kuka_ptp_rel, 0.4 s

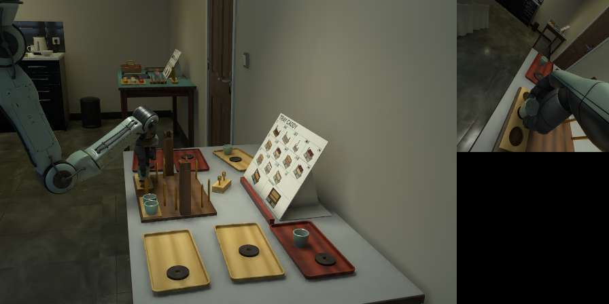R joints -18 11 109 30 -96 -47, 501 256 70, 0 0 -100, 26 96 0, 36, tips 19 27 148, 31 83 150, 8 82 149, -14 51 68. Torso joints 645. Base. Camera 172 -1297 648, 38 87 -31, 92 -40 2

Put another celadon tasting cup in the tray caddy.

PTP_REL {A1 -0.12, A2 -0.55, A3 -1.11, A4 -0.13, A5 1.48, A6 -0.74}
GRIP(21.3)
